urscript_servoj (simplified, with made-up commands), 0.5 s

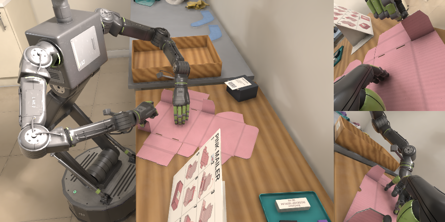R joints 50 52 -74 109 113 -30 -59, 392 -41 858, 7 47 -88, 12 87 47, 24, tips 16 21 105, 16 77 108, 6 43 74, -10 40 66, -21 39 59. L joints 56 41 -74 94 81 -49 -28, 475 96 795, 2 -2 -100, -34 94 -3, 96, tips 13 11 122, 21 -106 124, 3 -107 125, -13 -107 122, -29 -105 102. Torso joints 398. Base. Camera 854 -858 1639, -33 71 -62, 92 39 -3
right: servoj([0.8799, 0.9001, -1.2954, 1.9080, 1.9806, -0.5292, -1.0225])
right: rq_move(192)
right: set_thumb([0.016, 0.021, 0.105])
right: set_index([0.016, 0.077, 0.108])
right: set_middle([0.006, 0.043, 0.074])
right: set_ring([-0.010, 0.040, 0.066])
right: set_little([-0.021, 0.039, 0.059])
left: servoj([0.9792, 0.7243, -1.2841, 1.6365, 1.4172, -0.8542, -0.4810])
left: rq_move(0)
left: set_thumb([0.013, 0.011, 0.122])
left: set_index([0.021, -0.106, 0.124])
left: set_middle([0.003, -0.107, 0.125])
left: set_ring([-0.013, -0.107, 0.122])
left: set_little([-0.029, -0.105, 0.102])
set_torso([0.398])
set_base([0.000, 0.000, 0.0000])

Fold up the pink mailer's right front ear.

right: servoj([1.1306, 0.5992, -1.5943, 1.8329, 1.3419, -0.5893, -0.2668])
right: rq_move(179)
right: set_thumb([0.016, 0.016, 0.107])
right: set_middle([0.006, 0.043, 0.075])
right: set_little([-0.021, 0.039, 0.060])
left: servoj([0.9725, 0.7060, -1.3024, 1.6118, 1.4066, -0.8648, -0.4737])
left: set_thumb([0.019, 0.009, 0.123])
left: set_middle([0.003, -0.112, 0.126])
left: set_little([-0.028, -0.104, 0.102])
set_base([0.000, 0.000, -0.0001])
